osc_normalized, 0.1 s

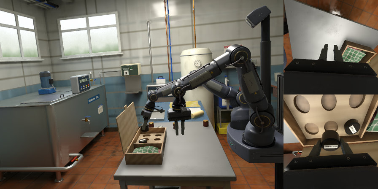R 713 -116 975, 32 0 -95, 1 100 0, 56. L 473 259 1052, 2 -10 -100, 98 19 0, 18. Base. Camera 468 1398 1433, 16 -98 -15, -99 -15 -8

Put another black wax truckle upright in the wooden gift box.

[0.002, 0.007, -0.041, 0.000, 0.000, 0.000, 0.03, 0.000, 0.000, 0.000, 0.000, 0.000, 0.000, 0.68, 0.000, 0.000, 0.000]
